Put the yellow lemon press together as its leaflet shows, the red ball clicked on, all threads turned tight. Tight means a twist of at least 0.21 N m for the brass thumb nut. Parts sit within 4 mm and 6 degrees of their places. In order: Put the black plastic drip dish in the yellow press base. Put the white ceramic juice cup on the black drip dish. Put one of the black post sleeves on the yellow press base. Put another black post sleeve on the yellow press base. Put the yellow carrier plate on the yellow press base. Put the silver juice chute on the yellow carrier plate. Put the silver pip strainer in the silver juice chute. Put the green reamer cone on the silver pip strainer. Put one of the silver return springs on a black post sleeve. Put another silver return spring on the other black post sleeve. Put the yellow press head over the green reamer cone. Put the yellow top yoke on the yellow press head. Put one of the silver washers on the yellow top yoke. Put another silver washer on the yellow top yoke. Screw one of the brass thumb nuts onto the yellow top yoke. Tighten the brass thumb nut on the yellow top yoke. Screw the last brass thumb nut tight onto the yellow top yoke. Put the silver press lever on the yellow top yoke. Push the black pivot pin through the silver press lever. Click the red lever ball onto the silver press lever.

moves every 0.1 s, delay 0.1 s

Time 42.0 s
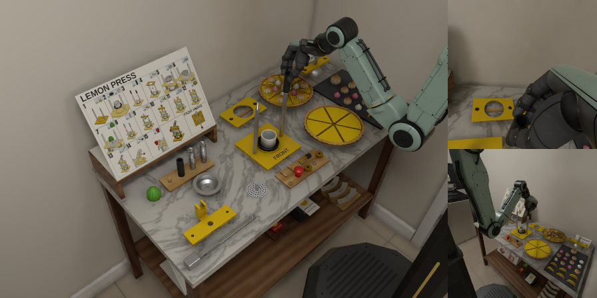C545 R554704539469595493477499597016t520538648i530573650m508573649r486552567e633701465

R500504500
R500504500
R500504500
R500503500
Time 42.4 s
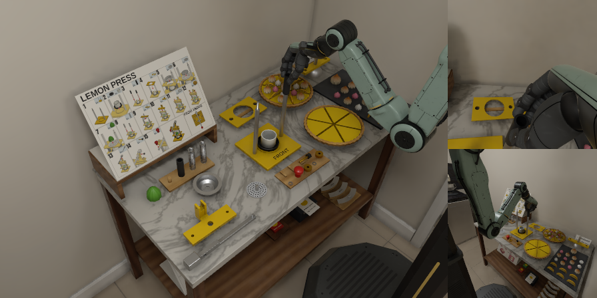C545 R554706539469595493477499597016t519538648i530573650m508573649r486552567e634701464

hold
hold
R500501500
R500507500
R500515500
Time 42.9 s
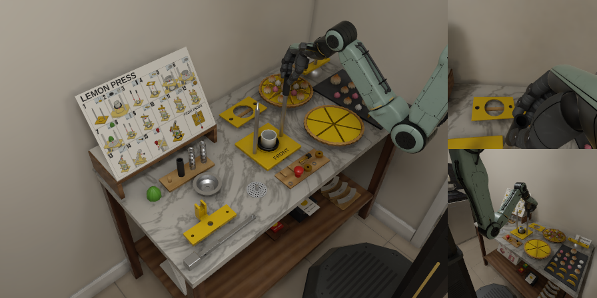C545 R554708539469595493477499597016t520538648i530573650m508573649r486552567e634702464

R500525500
R501532500
R501536500
R500538500
